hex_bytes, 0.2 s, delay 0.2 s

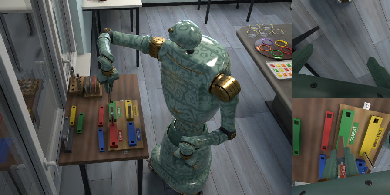R -191 1055 1238, -1 100 1, 86 0 51, 14. L 226 1343 922, 0 100 0, 78 0 -62, 110. Base. Camera 2029, 1 67 74, 100 -2 0

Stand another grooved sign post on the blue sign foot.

5F78F387080D7FE97BFF2800800800800800800000800800800
